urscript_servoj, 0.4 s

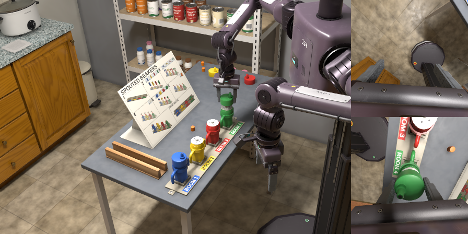R joints 87 83 -112 126 -69 -15 63, 314 -328 155, 0 0 -100, 92 -38 0, 58. L joints 143 75 -141 133 -83 10 142, 341 311 299, 0 0 -100, 0 -100 0, 110. Torso joints 891. Base. Camera 656 1202 1183, -6 -81 -58, -99 12 -8
servoj([1.5115, 1.4447, -1.9601, 2.1935, -1.2009, -0.2633, 1.0911]) # right
rq_move(119) # right
servoj([2.4995, 1.3145, -2.4572, 2.3166, -1.4489, 0.1667, 2.4855]) # left
rq_move(0) # left
set_torso([0.891])
set_base([0.000, 0.000, 0.0000])

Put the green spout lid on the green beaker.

servoj([1.5190, 1.4021, -2.0745, 2.1439, -1.0934, -0.2987, 1.0701]) # right
rq_move(138) # right
servoj([2.4980, 1.3145, -2.4582, 2.3165, -1.4475, 0.1647, 2.4853]) # left
set_base([0.000, 0.000, 0.0002])
